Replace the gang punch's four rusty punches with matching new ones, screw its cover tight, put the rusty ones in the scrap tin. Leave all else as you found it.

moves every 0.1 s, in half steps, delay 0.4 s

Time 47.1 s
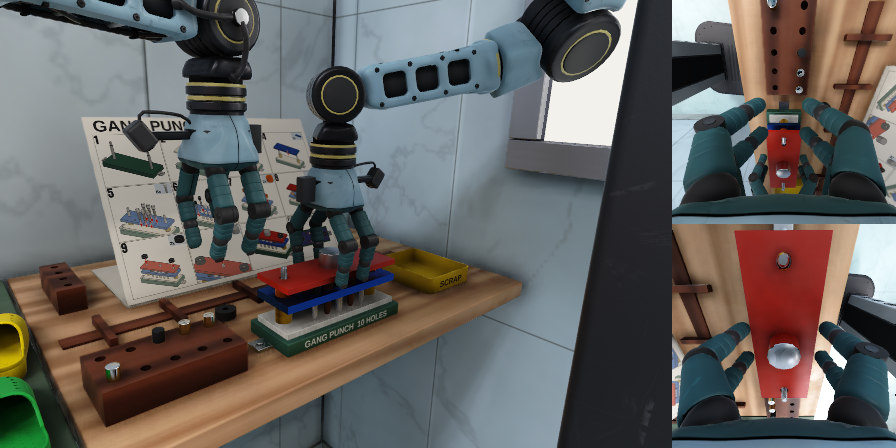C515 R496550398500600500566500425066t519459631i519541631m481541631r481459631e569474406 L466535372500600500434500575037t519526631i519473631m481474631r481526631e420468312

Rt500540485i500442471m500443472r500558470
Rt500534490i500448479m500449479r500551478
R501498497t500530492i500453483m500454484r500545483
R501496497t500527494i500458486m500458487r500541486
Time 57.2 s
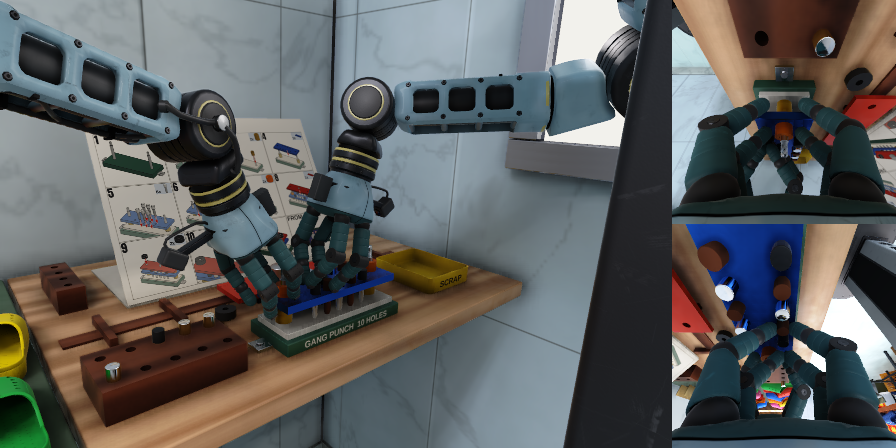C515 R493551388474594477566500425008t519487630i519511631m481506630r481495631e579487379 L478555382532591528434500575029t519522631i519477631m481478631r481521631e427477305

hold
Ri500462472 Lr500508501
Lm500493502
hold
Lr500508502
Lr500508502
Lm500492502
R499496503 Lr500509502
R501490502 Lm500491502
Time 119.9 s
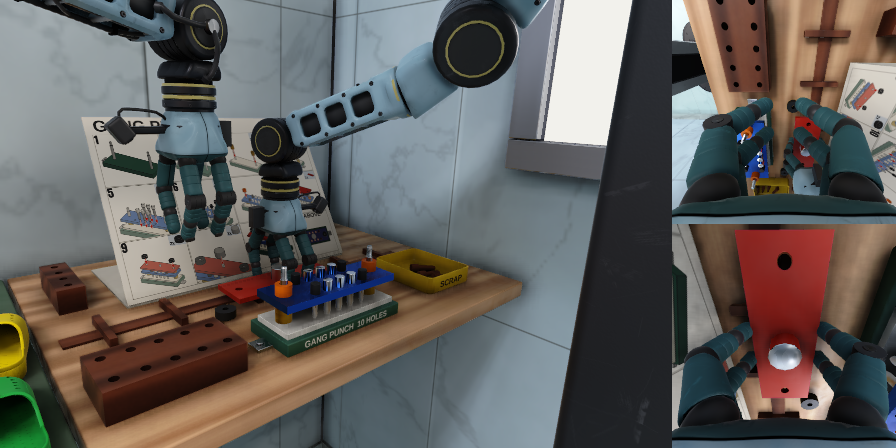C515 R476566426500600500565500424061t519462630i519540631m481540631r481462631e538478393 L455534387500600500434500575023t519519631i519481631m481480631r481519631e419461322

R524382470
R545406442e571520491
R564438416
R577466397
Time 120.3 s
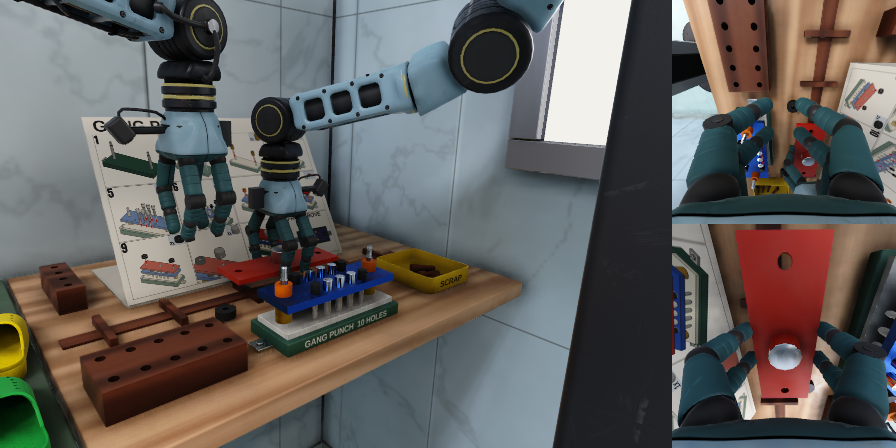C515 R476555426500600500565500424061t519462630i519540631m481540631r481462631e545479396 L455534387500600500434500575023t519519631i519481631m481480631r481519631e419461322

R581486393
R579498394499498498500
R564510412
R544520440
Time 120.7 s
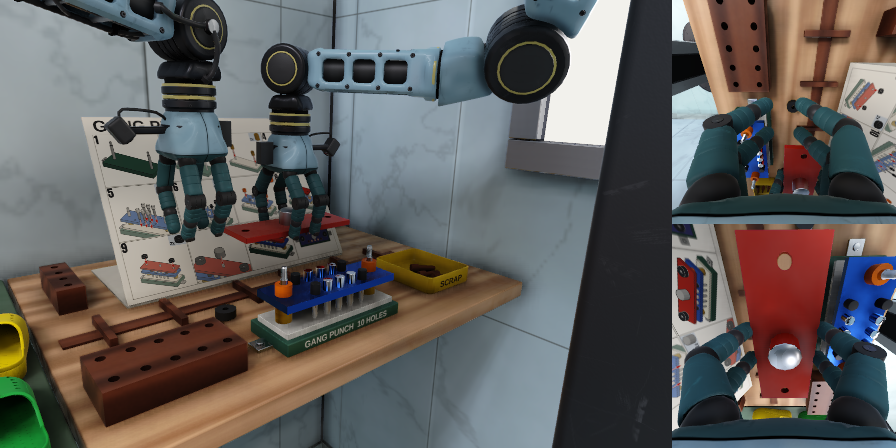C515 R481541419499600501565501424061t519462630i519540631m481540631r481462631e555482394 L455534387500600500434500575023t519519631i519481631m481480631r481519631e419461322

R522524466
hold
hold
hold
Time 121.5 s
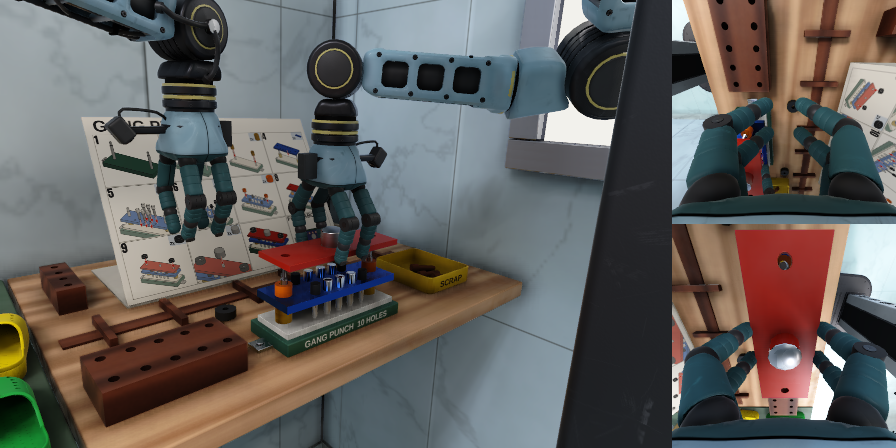C515 R496543399500600500566500425061t519462630i519540631m481540631r481462631e572485387 L455534387500600500434500575023t519519631i519481631m481480631r481519631e419461322

R498506497
R498512497
R500514496500498500500i500463490m500462490r500535491
R501514497
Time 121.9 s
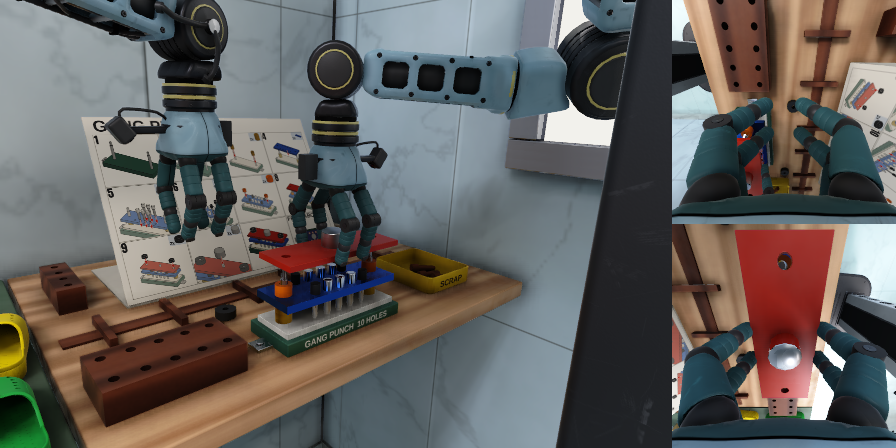C515 R497543398500600500566500425061t519462630i519540631m481540631r481462631e572485387 L455534387500600500434500575023t519519631i519481631m481480631r481519631e419461322

R501512497
R502508499
hold
hold
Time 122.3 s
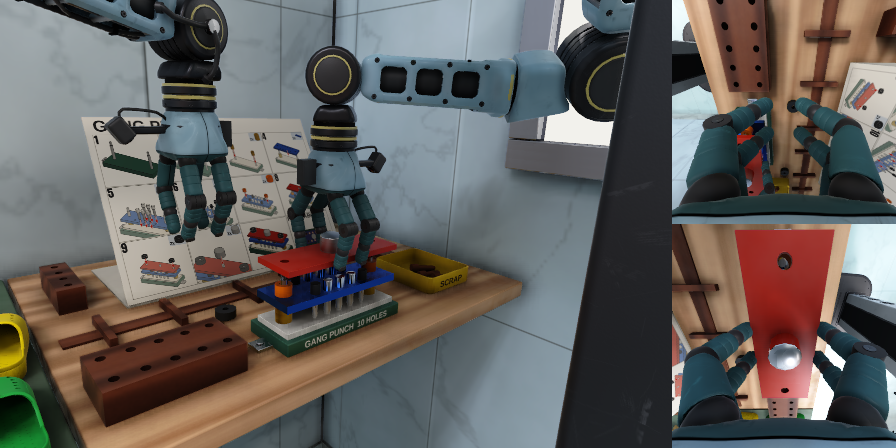C515 R496545398500600500566500425061t519462630i519540631m481540631r481462631e572486385 L455534387500600500434500575023t519519631i519481631m481480631r481519631e419461322

hold
hold
hold
R499498498
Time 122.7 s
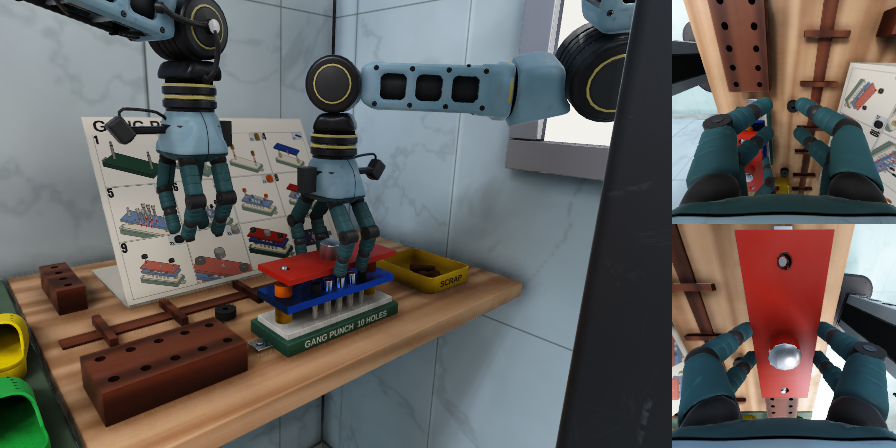C515 R496547398500600500567500425061t519462630i519540631m481540631r481462631e572486385 L455534387500600500434500575023t519519631i519481631m481480631r481519631e419461322

hold
hold
R499496498
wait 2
R501502497
R501508497
R501514497
R502514499
R502510499
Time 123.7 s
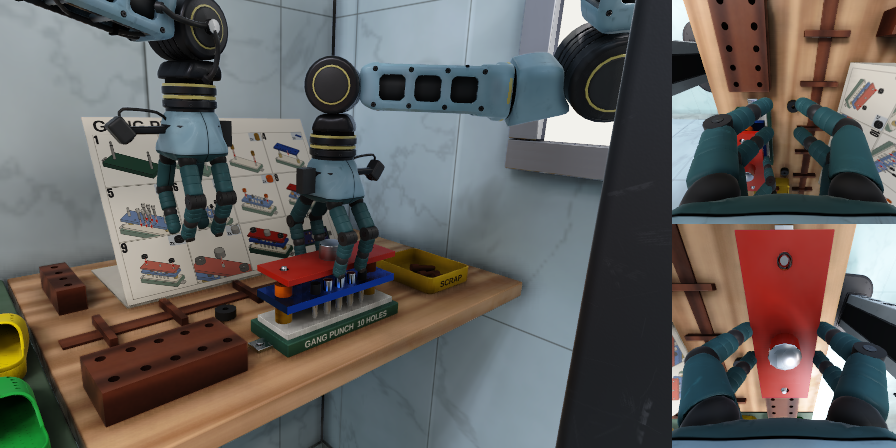C515 R496548398500600500567500425061t519462630i519540631m481540631r481462631e571486385 L455534387500600500434500575023t519519631i519481631m481480631r481519631e419461322

R502506499t500518497i500471494m500471494r500527494
Rt500506499i500490499m500490499r500509499
Rt500499500i500501500m500501500r500499500
R501502497t500497500i500503500m500503500r500497500
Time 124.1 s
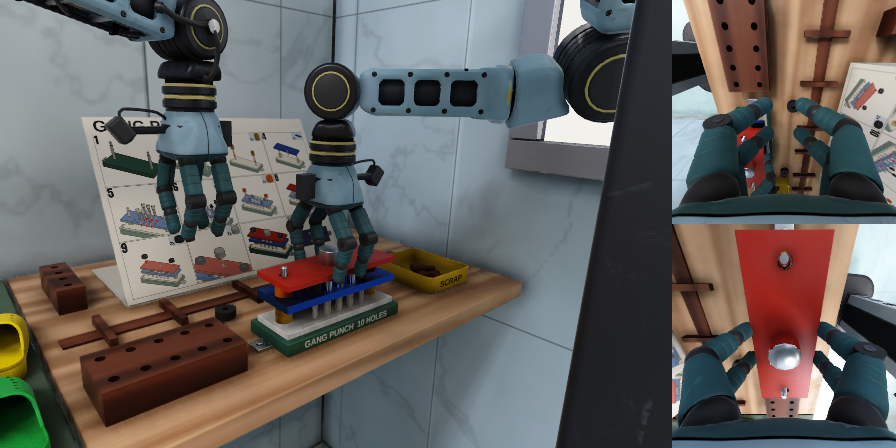C515 R496550398500600500567500425061t519462630i519540631m481540631r481462631e571486385 L455534387500600500434500575023t519519631i519481631m481480631r481519631e419461322

Rt500495500i500505500m500505500r500495500
Rt500492500i500508500m500508500r500492500
Rt500493501i500506500m500506500
Rt500496501i500502500m500503500r500496500
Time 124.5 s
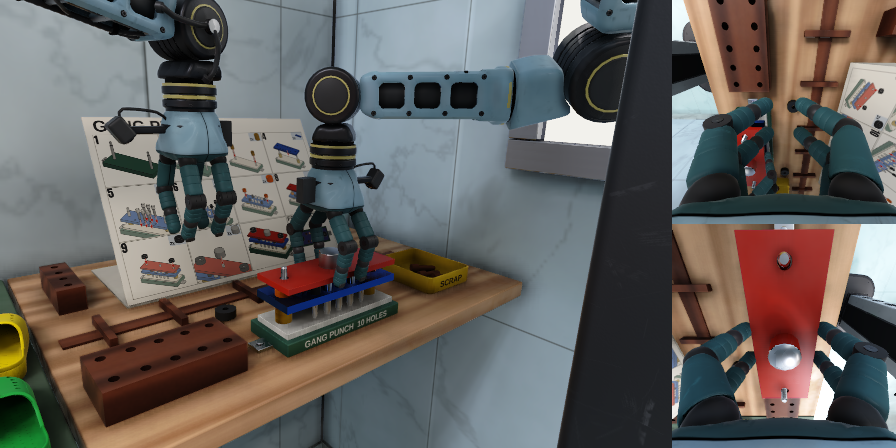C515 R496551398500600500567500425066t519460630i519542631m481542631r481460631e571486385 L455534387500600500434500575023t519519631i519481631m481480631r481519631e419461322

hold
R502490499500502500500t500501500m500499500
R502478499
R501456502500504500500
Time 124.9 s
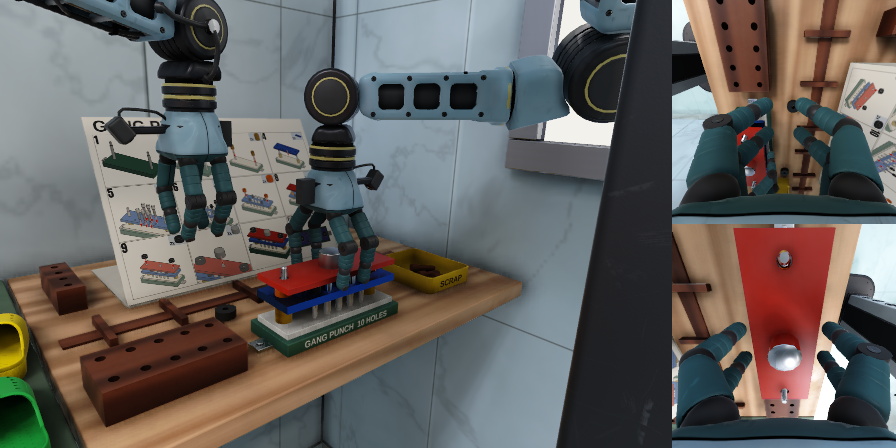C515 R496551398500600500567500425080t519452631i519548631m481548631r481453631e571486385 L455534387500600500434500575023t519519631i519481631m481480631r481519631e419461322

R503434505500506500500
R513430530500510500500
R527444565500512500500
R537466599500512500500t500512500i500487500m500488500r500513500e519482533 L503500505
R544484618500512500500e517480534 L508504514
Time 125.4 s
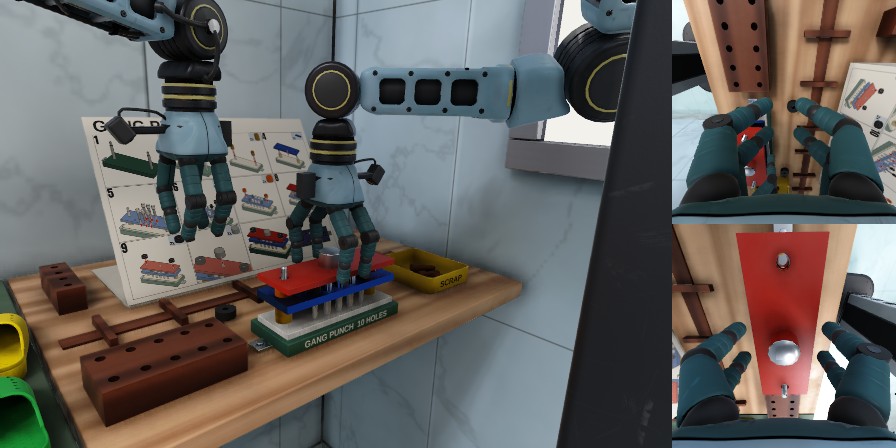C515 R496547398500600500565500424078t519453631i519547631m481547631r481453631e572486386 L455534387500600500434500575023t519519631i519481631m481480631r481519631e419461322

R548494625500512500500t500512500i500487500m500488500r500512500 L516514532
R549500627500512500500t500512500i500488500m500488500r500512500 L524532549
R545518617502512499500t500512500i500488500m500488500r500512500 L528554556
R540546604502514499500t500512500i500488500m500488500r500512500 L526580548
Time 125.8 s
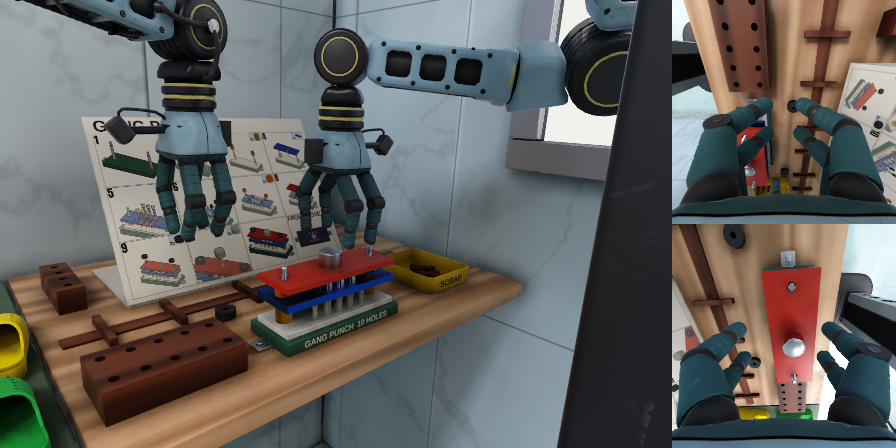C515 R500538409499600500561500420068t519459631i519542631m481543631r481457631e575483391 L455534387500600500434500575023t519519631i519481631m481480631r481519631e420461323

R531578577502514499500t500501500i500495500m500495500r500505500 L518596531
R519602544502514499500t500511497i500484496m500483496r500516496 L509604516
R507602517503512501500t500504500i500496500m500495500r500504500 L502592503
R502586499503508501500t500513496i500483494m500482494r500518494 L499570498
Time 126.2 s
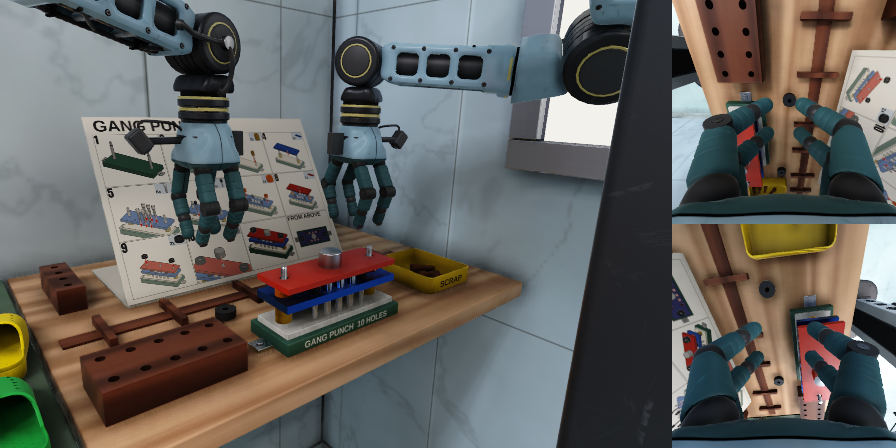C515 R507540429500600499555500416038t519473631i519528631m481529631r481472631e576480396 L458540395500600499434501575023t519519632i519481631m481480631r481519631e428463330

R500558496503506501500t500524489i500467481m500467481r500534481 L500546496
R500530496t500498501i500503501m500503501r500497501 L500524496503500501500
Ri500513505
Rr500486506
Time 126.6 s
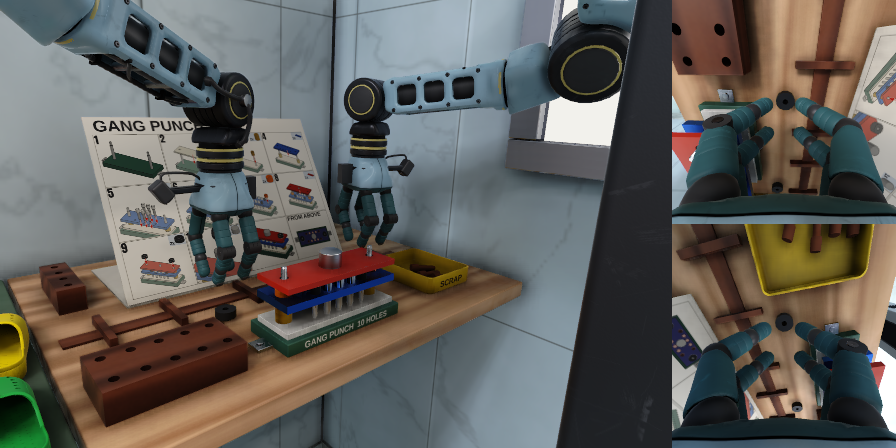C515 R510555438500600499548499413019t519482630i519517630m481517630r481482630e571481396 L460556398500600499434501575023t519519632i519481631m481480631r481519631e438468334

Rm500508503r500492503
hold
Ri500501501
hold
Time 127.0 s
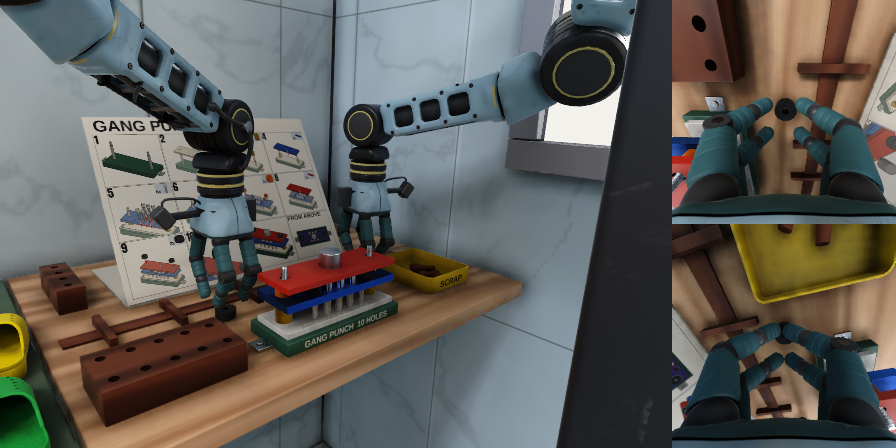C515 R510561438500600500547500412014t519484630i519514629m481514629r481486629e570481395 L460561398500600500434500575023t519519632i519481631m481480631r481519631e440469334

R501504497 L502502499
R500512496 L503512501
R500522496 L504522502
R500528496 L502530503
R501530497t500504500i500495500m500495500r500505500 L501532502t500494500i500505500m500505500r500496500
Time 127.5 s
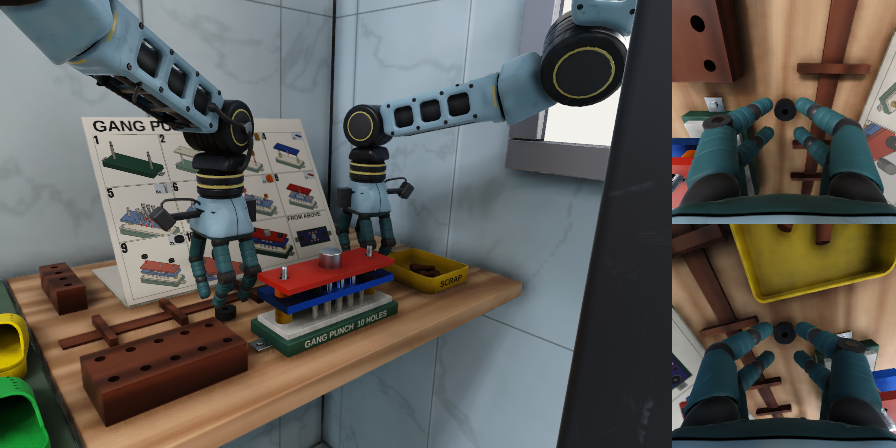C515 R510561438500600500547500412022t519481631i519520631m481519631r481481631e570481395 L460561398500600500434500575023t519519632i519481631m481480631r481519631e440469334

R499528498 L502528499
R499522498t500504500i500495500m500495500r500505500 L501520497t500494500i500505500r500496500
Rt500504500i500495500m500495500r500505500 L500512496t500494500i500505500m500505500r500496500
Rt500504500i500495500m500495500r500505500 Li500505500m500505500r500496500
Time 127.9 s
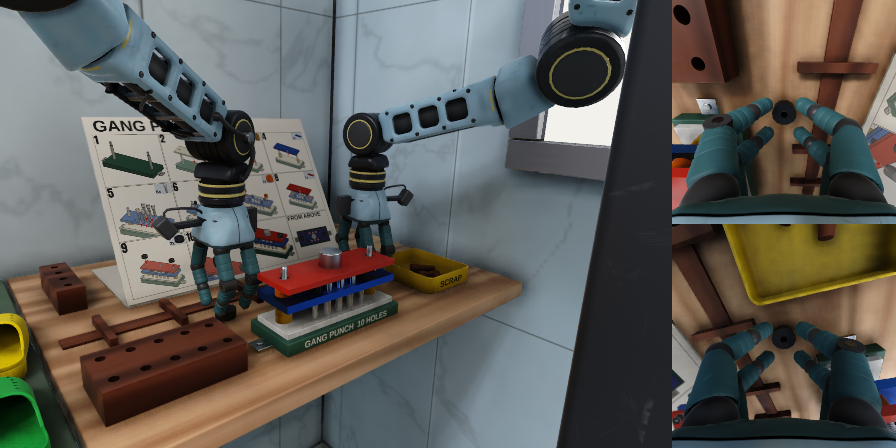C515 R510565437500600500547500412021t519482631i519519631m481519631r481481631e568482395 L460565399500600500434500575021t519518632i519481631m481481631r481519631e445470336

Rt500504500i500495500 Li500505500r500496500
Rt500507498i500489496m500489496r500511496 Li500501499m500501500r500498500
Rt500520490i500470482m500470482r500529483 Lt500489495i500515493m500514494r500486494
Rt500527483i500462470m500461470r500538471 Lt500481490i500526485m500525486r500475486
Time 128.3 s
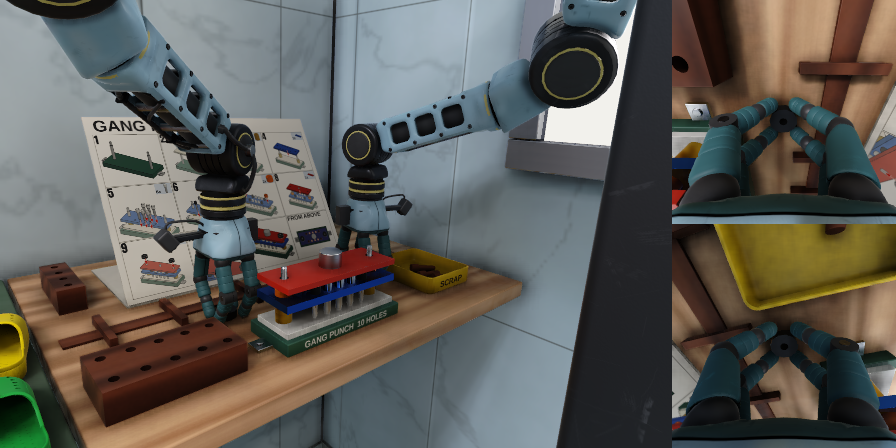C515 R510568437500600500547500412010t519487631i519513631m481513631r481488631e566482395 L460568399500600500434500575008t519511632i519487631m481487631r481514631e448470336

Rt499519488i500471479m500471479r500530479 Lt500484491i500522488m500522488r500479488
R501496497t498512494i500479487m500480488r500522486 L501496497t499492496i500513493m500514493r500486493
R500488496t498510495i500483490m500485492r500521487 L499486498500496500500t499500500i500505498m500505498r500494497
R501474497t498509496i500485492m500488494r500519489 L499474498500492500500t499502501i500503499m500503499r500496498
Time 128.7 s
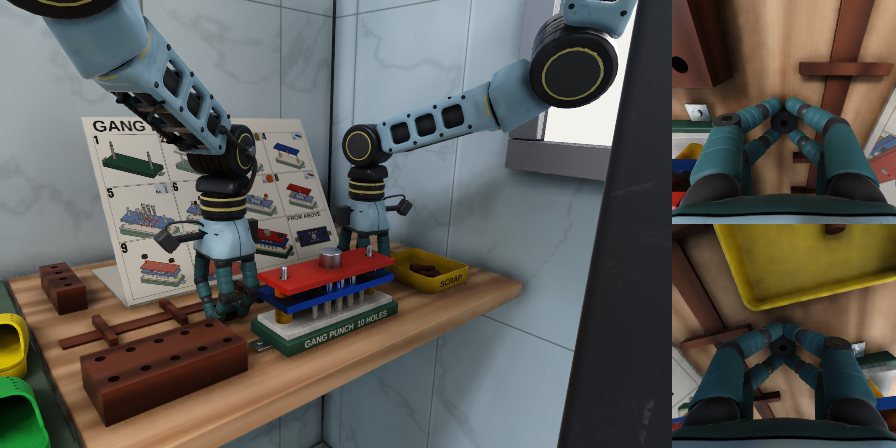C515 R510568437500600500547500412000t520496628i519502627m481501627r481496628e566482395 L460568399500600500434500575000t519505629i519493629m481492630r481510630e448470336

R501450497500498500500t498507497i500488494m500491496r500517491e518498499 L499448498500484500500t499502501i500502500m500502499r500496499
R501426497t498505498i500492496m500495497r500513493 L501424497500478500500t499501501i500502500m500501500r500497500
R498400497t498502500i500495498m500498500r500509496 L500396496500470500500m500502499r500496499
R499384491500498500500t498501500i500498499m500500501r500506497 L505382493500464500500
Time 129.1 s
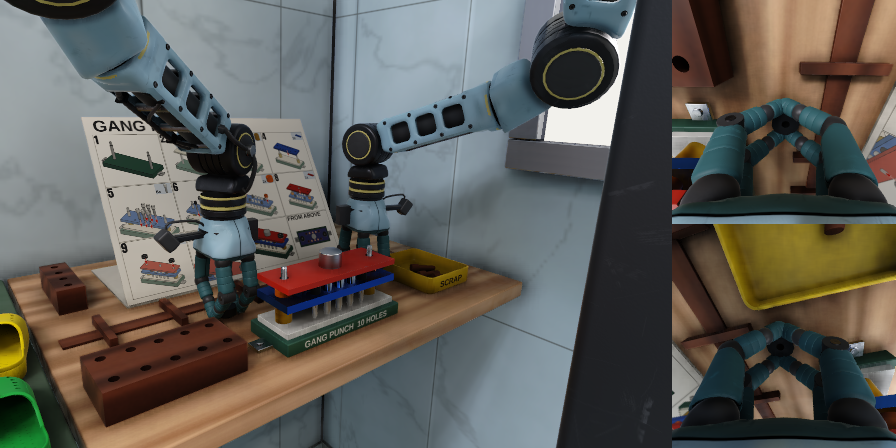C515 R510567437500600500547500412000t521495628i519502628m481500626r481494630e567482395 L460567399500600500433500574000t520503628i519496628m481495629r481508629e447470336

R500382472t498499501i500499500m500501501r500504498 L517382485500458500500t499500500i500502499m500502499
R501392446500496500500i500501500m500501500r500502499 L536396474500456500500t499501500i500501499m500501500r500498499
R503422415t498498501i500502501m500502500r500501499 L564426458499454498500t499502501i500499500m500499501r500499500
R503452390499496498500i500502501r500501500 L584452446499456498500t499502501r500500501
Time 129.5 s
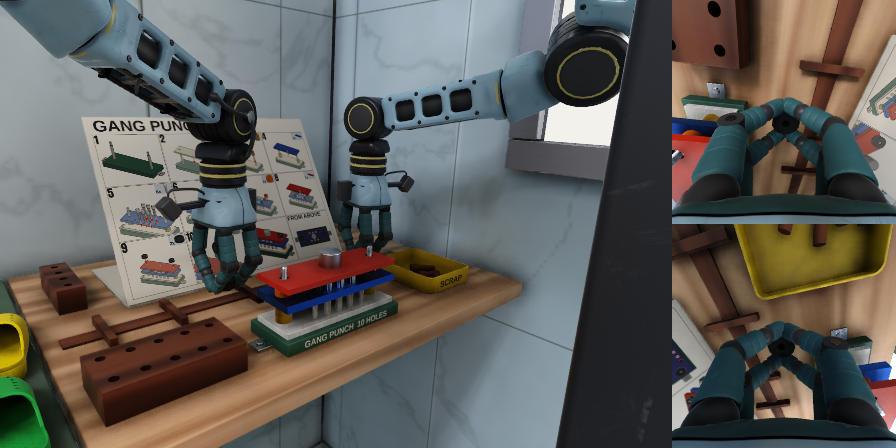C515 R510553437500600501548501412000t520496629i519503628m481503629r481494630e573481395 L461553399500600500422500563000t520505629i519495629m481494629r481508630e436467333

R503482382t499498501i500502501m500501500r500501500e528514461 L596480439499458498500t499502501i500499501m500498501
R501502391497498499500t499498501i500502501m500502501e520516458 L593500441499462498500r500501500
R499518419497498499500t499497501i500503501r500500499 L570516457500468500500
R500526452r500500499 L540526474500468500500t499501500i500499500m500498500
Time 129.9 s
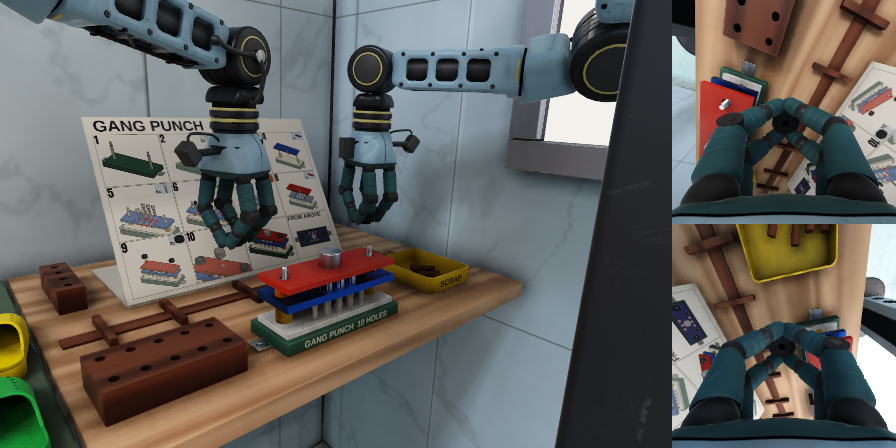C515 R510539426499600501549501413000t520495629i519505629m481505629r481493630e580480394 L469539394500600501409499542000t520506630i519493630m481493630r481509630e430466330

R501522478 L518522487500440500500
R499514491m500501500r500501500 L506514494499402498500
L502504496499372498500t499500500i500501500m500501500r500499500
R500500496 L500502496500366500500t499497499i500506498m500506498r500494498
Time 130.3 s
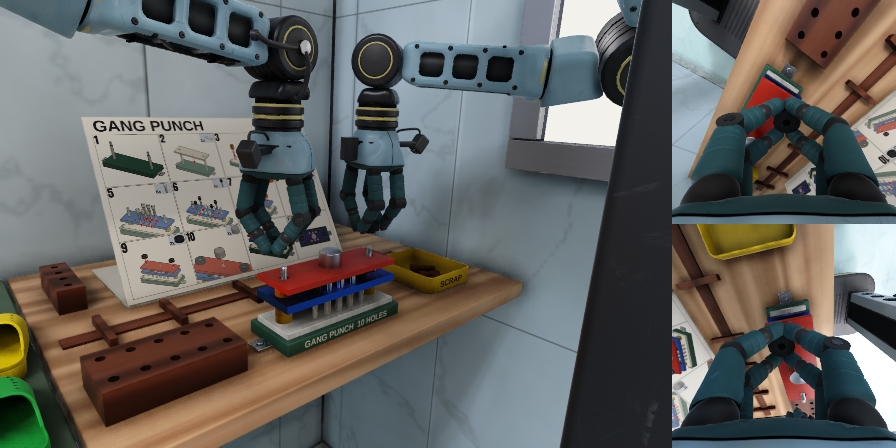C515 R511540412500600501550501413000t520493630i519506630m481507630r481491630e583482388 L481540386500600501403499523000t520508631i519492630m481492630r481510630e434470328

Rt499500500m500499500r500502499 L500500496500400500500t499495498i500508497m500508497r500492497
Ri500499500 L498500497500442500500
Lt499498499i500504498m500503499r500496498
Lt499499500i500502499m500501500r500498499
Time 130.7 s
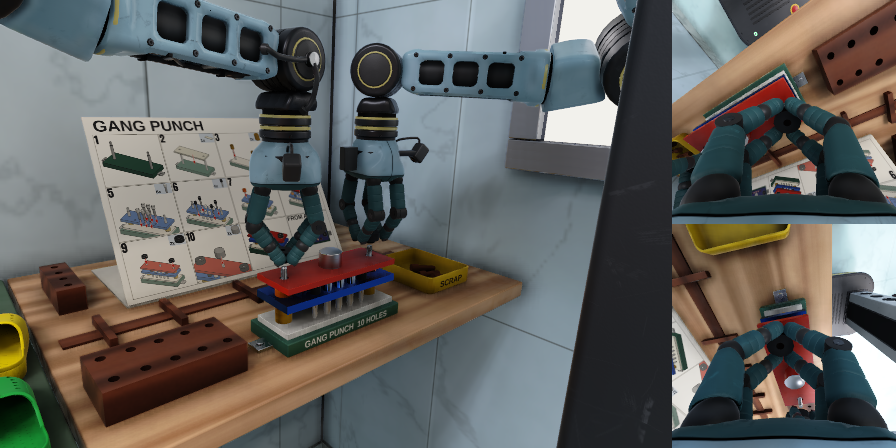C515 R511542411500600500550500414000t520492630i519507630m481508630r481491631e583482387 L482542386500600500407500463000t520508630i519493630m481492630r481510630e438475324

Rr500501500 Lt499500500i500501499m500499500r500499500
Ri500501500m500501500 Lt499500500i500501500m500499500r500501500
R501500495 L502502499t499501500i500499500m500498500
R502504492t499499501 L503506501m500498501r500501500
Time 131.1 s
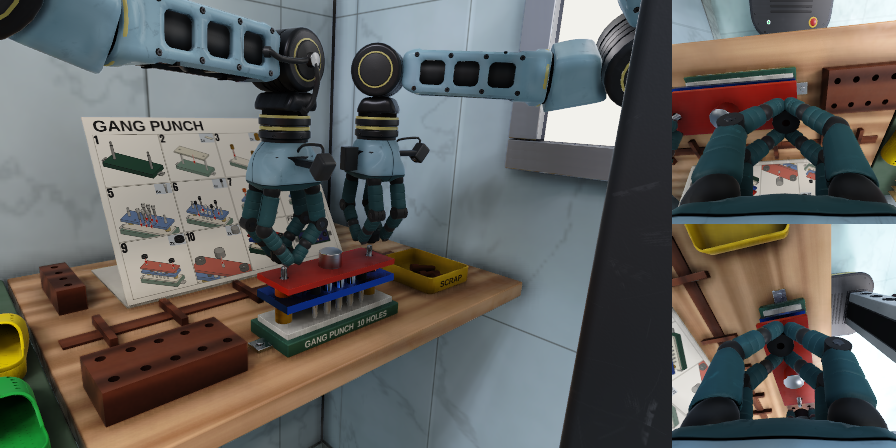C515 R511542411500600500550500414000t520492630i519507630m481507630r481491630e583482387 L482542386500600500419500441000t520507630i519493630m481494629r481508630e439477323

R502510492 L505512501
R500514493 L503516501t499498499i500503499m500502500r500498499
R501516495r500501500 L502516499t499496498i500507497m500506497r500494497
R501514497 L501516497t499495498i500508497m500507497r500493497
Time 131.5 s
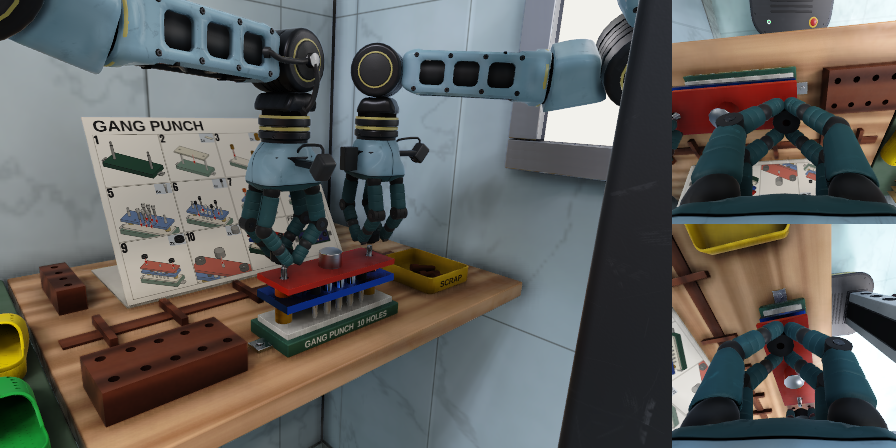C515 R511542411500600500550500414000t520492630i519508630m481508630r481491631e583482387 L482542386500600500419500441000t519508630i519492630m481492630r481509630e440477323

R501512497 L501512497
Li500507497r500493498
Lm500505498
Li500506497r500494498
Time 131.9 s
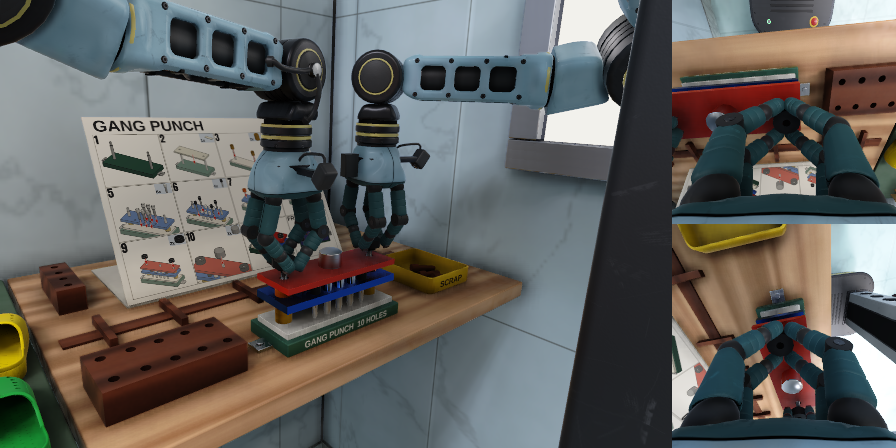C515 R511545410500600500550500414000t520492631i519508630m481508630r481491631e583483387 L482545386500600499419500441000t519507630i519493630m481494629r481508629e441477323

Lt499497499i500505498m500503499r500496498
Lt499498499i500504498m500502499r500497498
R502500499500508500500 L502500499500508500500t499499500i500502499m500501500r500498499
R502500499500546500500 L502500499500546500500m500500499r500499500
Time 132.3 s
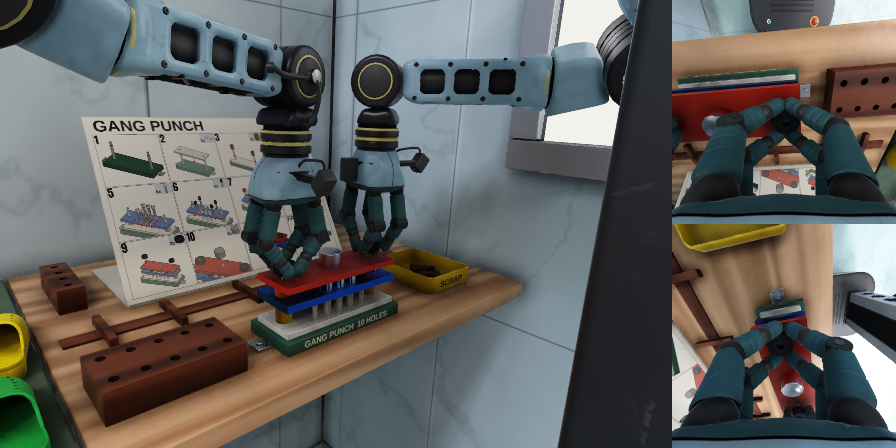C515 R511545410500600500550500414001t520491631i519508630m481508630r481491631e583483387 L482546386500600500419500441000t519507630i519494630m481494629r481508630e441477323

R502500499500590500500e485522458 L501500497500592500500r500498499
R502502499500626500500 L499500498500626500500
R502502499500642500500 L499500498502642499500i500502499m500500501r500498499
R502502499500648500500e464530426 L500498500502648499500
R504502500500650500500 L500498500500650500500i500503499m500501500r500498499
R504502500500650500500 L500498500501650502500r500498500
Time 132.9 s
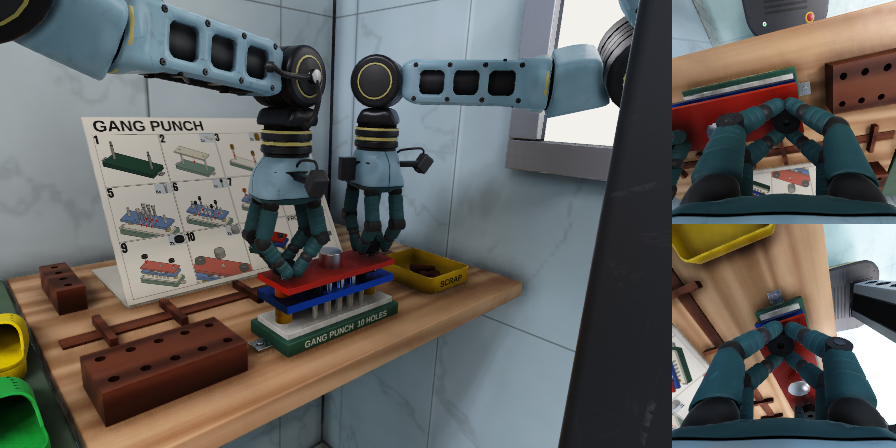C515 R511545410500600500524500403001t520491631i519508630m481508630r481492631e582485382 L482546386500600499406500467000t519507630i519493630m481494629r481509630e439475325

R506500499499650498500e447518422 L501500502501650502500t499501500i500502499m500499500r500499500
R505500497499648498500 L501498502500648500500r500500501
R505500497499648498500 L501498502500648500500i500501500m500499501r500501501
R504502495501648497500 L501498502500648500500
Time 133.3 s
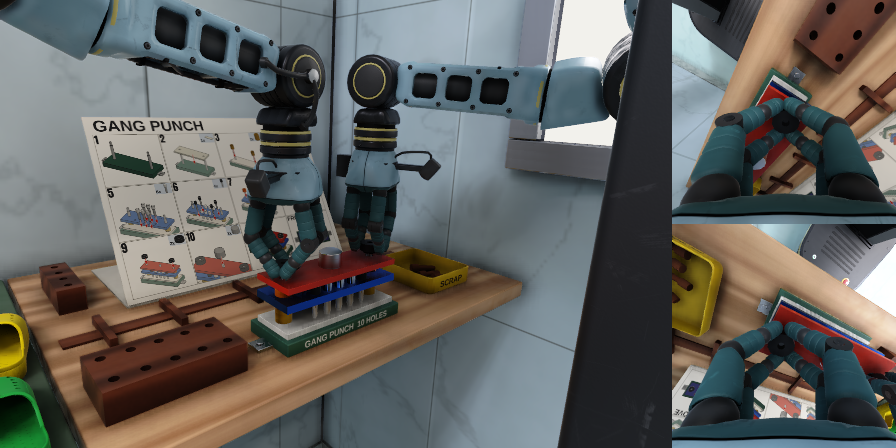C515 R510546410499600500445500417001t520491631i519508630m481508630r481493631e576490370 L482546386500600500412500547000t520506630i519492630m481493630r481509630e436470330

R504500495501650497500 L503498501502650499500t499500500i500503499m500501499r500500499
R504500495501650497500 L502498499500650500500m500502499
R504500495500650500500e441492451 L502498499500650500500t499501500i500503499m500501499r500500499
R504500495500648500500e465494472 L502498499500650500500t499500500i500504498m500503499r500499499
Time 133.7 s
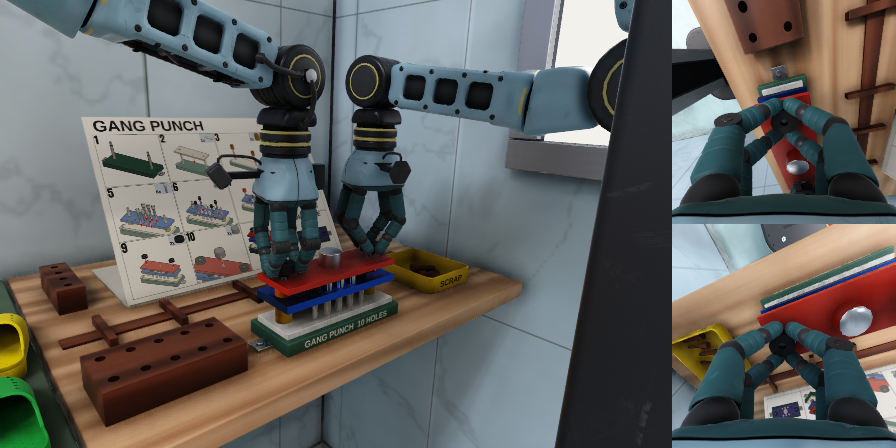C515 R510546411499600500401499485001t519492631i519509630m481509631r481493630e566491358 L482546386500600500475500597000t519507630i519491631m481492630r481508630e433465334

R502500496500648500500e484496488 L502498499500648500500t500498499i500507497m500506498r500495498
R502500496500648500500e491498496 L502498499500648500500t500495498i500510495m500509496r500492497
R501500497500650500500e492500498 L502498499499648498500i500511495m500509496r500491496
R501500497500650500500e499502503 L502498499499648498500r500492497
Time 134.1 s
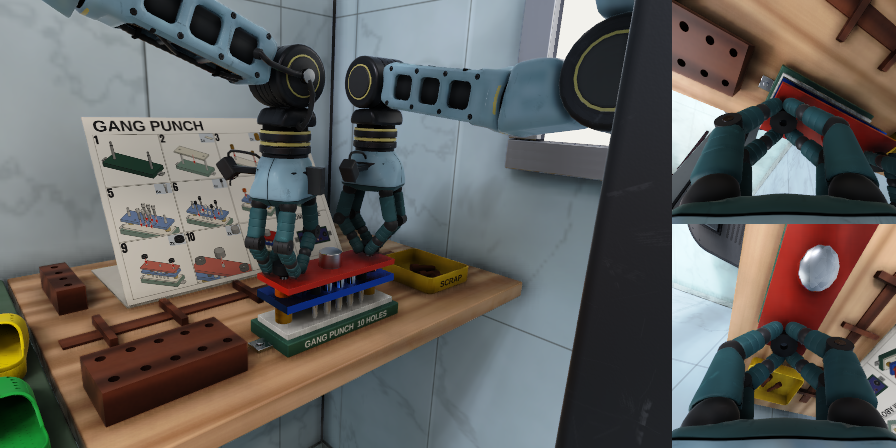C515 R510546411500600500416500555002t519491631i519510631m481509631r481493630e558491351 L482546386500600500546500589000t519507630i519491631m481492630r481509630e433461336

R501500497502650499500e503502505 L502498499500648500500i500509496m500507496r500493497
R502500499502648499500e502500503 L502498499500650500500t499497499i500508497m500506497r500494498
R502500499500648500500e498500501 L502498499500650500500t499498499i500507497m500505498r500495498
R502500499500648500500e499500503 L502498499500650500500
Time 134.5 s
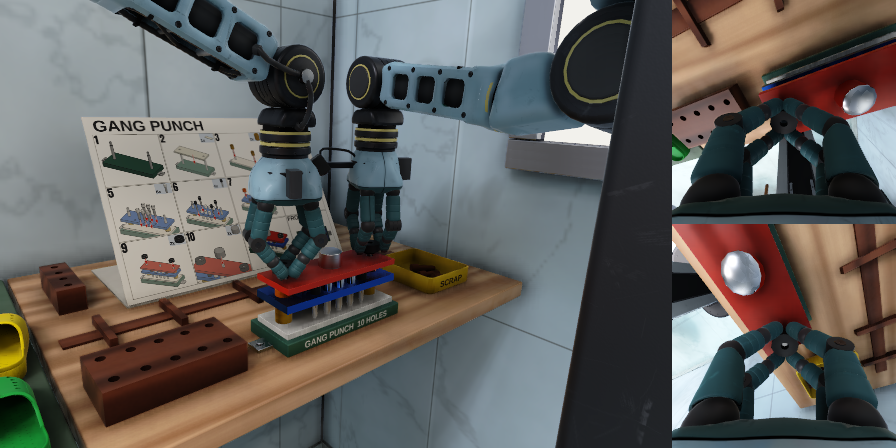C515 R511546411500600499495501600002t519491631i519510631m481510631r481493630e556490349 L482546386500600500599500515000t519506629i519492630m481493630r481508629e432455341

R502500499500648500500r500499500e499500503 L502498499500648500500i500506497m500504498r500496498
R502500499500648500500e498500501 L502498499500648500500t500498499i500505498
R501500497500642500500i500499500e498500501 L501498497500642500500m500504498
R499500498500610500500t500498499i500502500m500502500r500497500e496500500 L501498497500608500500t500501500i500502499m500500499r500500499
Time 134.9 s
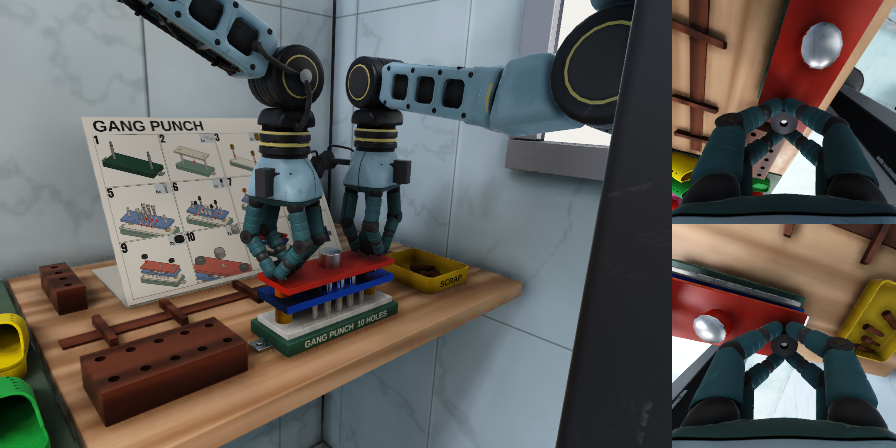C515 R511546411500600500571500571002t519491631i519509631m481509631r481493631e556490349 L482546386500600500577500436000t519506630i519492630m481493630r481508630e433451343

Rt500494500i500506501m500506501r500493501 Lt500507501i500495500m500494501r500505501
R500500500500488500500t500492500i500509501m500509501r500490501 L501498497500488500500t499511501i500490501m500490501r500509501
R500500500500422500500m500508500r500490500 L501498497500422500500t499511501i500489501m500489501r500509501
R502500499500376500500i500507500r500493500e563508556 L501500497500378500500m500490501r500508501
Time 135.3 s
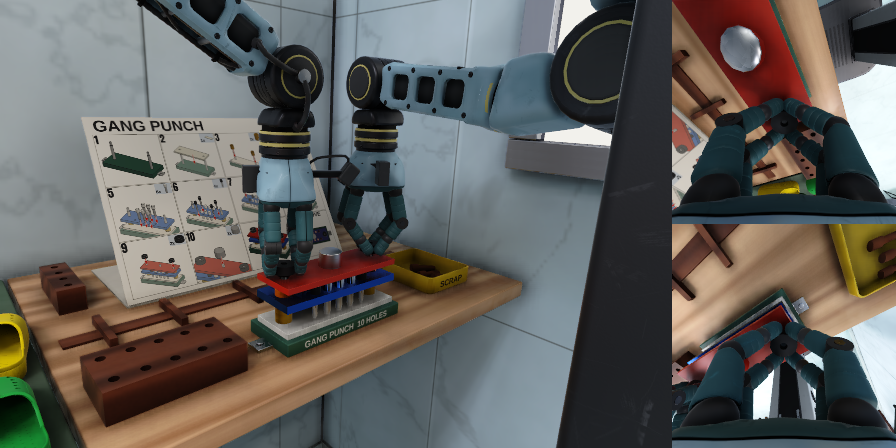C515 R511546411500600500600500497002t519491631i519509631m481509631r481492630e556490349 L482546386500600500507500400000t519506630i519492630m481493630r481508630e434447345

R502500499500358500500i500503500r500497500 L502500499500358500500i500497501m500496501r500503501
R502498499500352500500i500501500 L502500499500354500500t500500501i500499500
R502498499500352500500r500501500 L499500498500352500500t500499500m500501500
R501498497498352501500 L499500498500352500500
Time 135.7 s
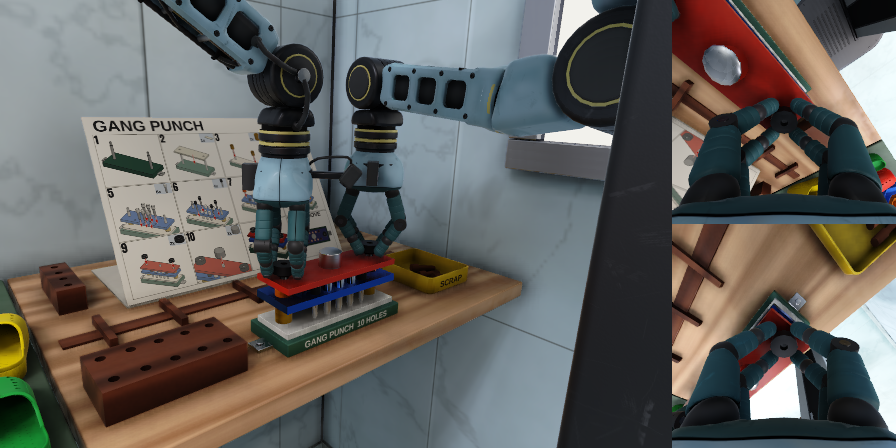C515 R510546411500600500600500504017t519483631i519517631m481517631r481483631e560491353 L482546386500600500514500401017t518517631i519484631m481484630r481516630e434448345

R501498497498352501500e556484581 L501500497500352500500
R501498497498352501500 L501500497500350500500
R502500499498352501500 L501500497500350500500
R501500497498352501500 L499498498500352500500
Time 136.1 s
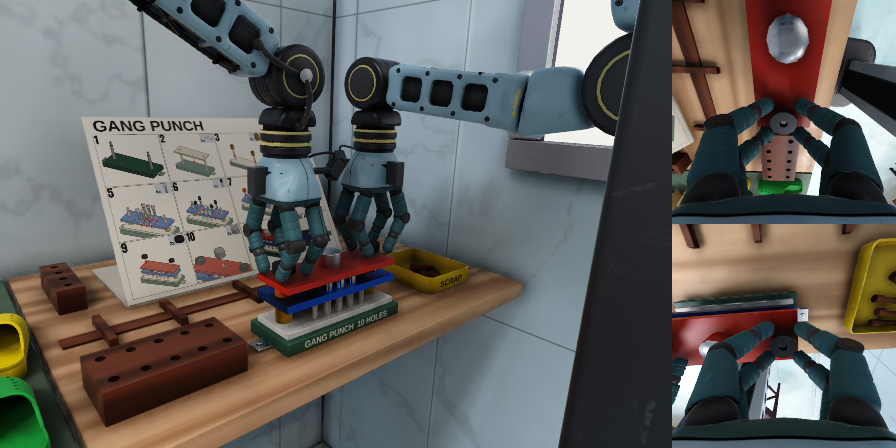C515 R511546411501600500565499576020t519482631i519519631m481518631r481482631e571491364 L482546386500600500582500442020t518518631i519482631m481481631r481518631e433452342

R502500499498352501500 L499498498501352502500
R501498497498352501500 L498500497501352502500
R501498497498352501500 L500500496501352502500
R501498497498352501500 L501500497500352500500
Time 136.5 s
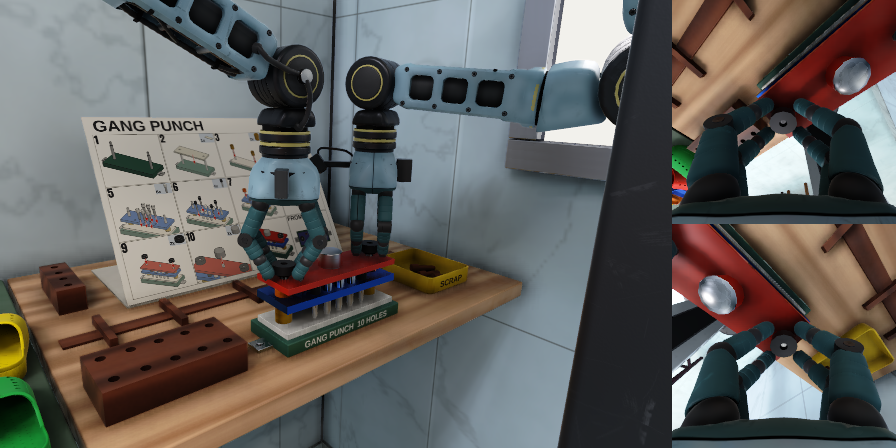C515 R510546411501600500487500599020t519482631i519518631m481518631r481482631e579487377 L482546386500600500597500523020t518518631i519482631m481482631r481518631e432456339

R501498497500352500500 L501498497500352500500
R500498500500352500500 L501500497500352500500
R499498498500352500500 L501500497501352502500
R501500497499352498500 L501500497501352502500
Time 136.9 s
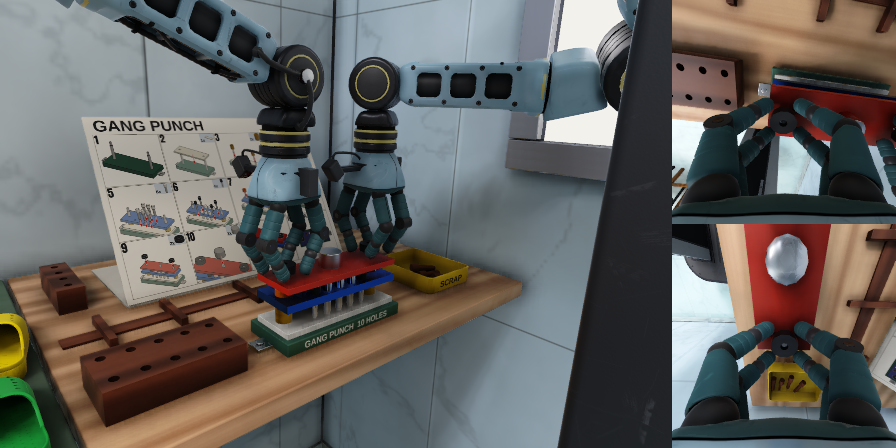C515 R510546411500600500418500557020t519482631i519518631m481518631r481482631e583482388 L482546386500600500549500587020t518518631i519482631m481482631r481518631e432461336

R501500497499352498500 L499498498500350500500e509526481
R501500497499352498500 L499498498500350500500
R500498500498352501500 L499500498500352500500
R499498498498352501500 L500500496500352500500
